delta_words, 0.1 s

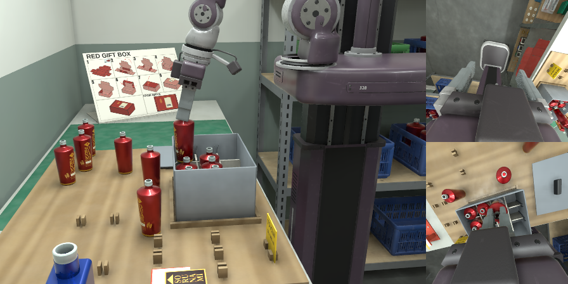R -68 238 882, -24 97 0, 1 0 100, 15. L 438 205 615, 0 100 0, -99 0 -11, 94. Base. Camera 1277, 0 33 94, 100 0 0

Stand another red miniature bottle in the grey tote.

R right 2 down 45 away 1 tipaway 0 close 15 L right 0 tipaway 0 B500500500
